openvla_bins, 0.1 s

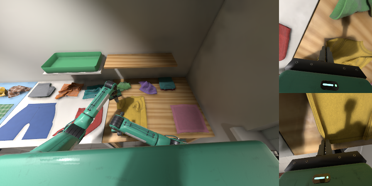R -133 307 725, 1 62 79, 100 -5 2, 3. L -210 74 867, 3 61 80, 90 -37 25, 4. Base. Head -3 52. Camera 790, 0 -62 -79

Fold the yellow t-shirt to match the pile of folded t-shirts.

129 127 126 128 126 130 11 133 124 123 128 131 133 12 128 128 128 128 128
